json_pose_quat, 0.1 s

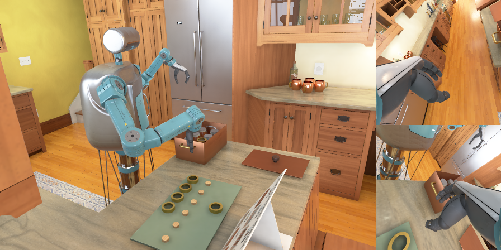R 381 -235 152, -1 1 -100, -9 100 1, 63, tips 15 8 124, 24 86 125, 6 86 125. L 326 474 323, 0 0 -100, -99 -15 0, 44, tips 15 -18 124, 24 -76 125, 6 -76 126. Base. Camera 408 -1462 735, -3 93 -36, 100 1 -5
{"right": {"position": [0.381, -0.235, 0.152], "rotation": [0.004, 0.046, -0.999, -0.005], "gripper": 0.063, "thumb": [0.015, 0.008, 0.124], "index": [0.024, 0.086, 0.125], "middle": [0.006, 0.086, 0.125]}, "left": {"position": [0.326, 0.474, 0.323], "rotation": [0.000, 0.757, -0.653, 0.001], "gripper": 0.044, "thumb": [0.015, -0.018, 0.124], "index": [0.024, -0.076, 0.125], "middle": [0.006, -0.076, 0.126]}, "base": [0.000, 0.000, 0.000]}

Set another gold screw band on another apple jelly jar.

{"right": {"position": [0.364, -0.284, 0.138], "rotation": [0.004, 0.072, -0.997, 0.000], "index": [0.023, 0.086, 0.125]}, "left": {"rotation": [0.000, 0.756, -0.654, 0.000], "thumb": [0.015, -0.017, 0.124]}}
